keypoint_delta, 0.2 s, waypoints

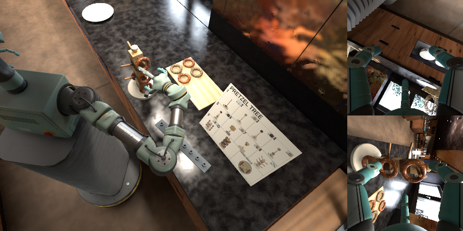R -116 722 638, -61 31 73, 24 -81 54, 112, tips 0 -64 147, 56 32 147, -56 31 147. L -1015 898 889, 68 72 11, -72 64 25, 112, tips 0 64 147, 56 -32 147, -56 -32 147. Base. Camera 1888, 1 87 50, 100 -1 0

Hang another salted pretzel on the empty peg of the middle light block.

R501500498502496502500503497t500500500i501500500m499500500 L500500500503497499497503501t500500500i500500500m500500500 B500500500
